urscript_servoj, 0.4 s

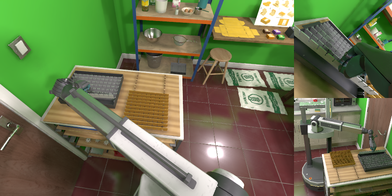R joints -63 89 233 -36 -69 62, 488 661 984, 6 -4 -100, 99 14 5, 0, tips 15 42 121, 24 55 121, 7 54 122, -8 29 64, -17 31 57. Torso joints 698. Base. Head 10 53. Camera 26 187 1669, 59 11 -80, 18 -98 0
servoj([-1.1054, 1.5458, 0.233, -0.6298, -1.2122, 1.0777])
rq_move(255)
set_thumb([0.015, 0.042, 0.121])
set_index([0.024, 0.055, 0.121])
set_middle([0.007, 0.054, 0.122])
set_ring([-0.008, 0.029, 0.064])
set_little([-0.017, 0.031, 0.057])
set_torso([0.698])
set_base([0.000, 0.000, 0.0000])
set_head([0.1819, 0.9334])

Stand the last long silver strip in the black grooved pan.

servoj([-1.1081, 1.5289, 0.232, -0.6425, -1.1972, 1.0936])
set_thumb([0.016, 0.055, 0.116])
set_index([0.023, 0.050, 0.120])
set_middle([0.005, 0.047, 0.119])
set_little([-0.016, 0.031, 0.057])
set_base([0.000, 0.000, 0.0001])
